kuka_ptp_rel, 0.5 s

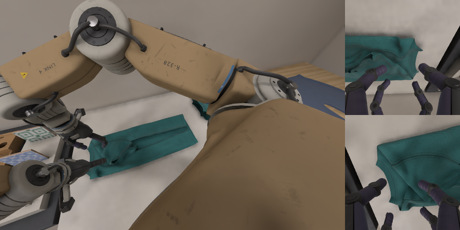R joints 112 -13 -124 64 -63 32 -53, 449 -46 65, 2 -2 -100, -74 -67 0, 57, tips 0 -37 146, 0 37 147. L joints 106 2 -106 111 -63 -19 73, 389 1 66, 38 -25 -89, 56 83 0, 58, tips 0 38 146, 0 -37 146. Torso joints 432. Base. Head -54 49. Camera 74 -63 498, 38 -53 -76, -81 -58 0

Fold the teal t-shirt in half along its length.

R: PTP_REL {A1 -0.15, A2 -0.83, A3 -4.23, A4 -1.79, A5 3.56, A6 1.44, A7 -9.87}
R: GRIP(57.7)
L: PTP_REL {A1 -2.03, A2 -1.72, A3 -1.08, A4 -5.34, A5 2.12, A6 -0.88, A7 -3.95}
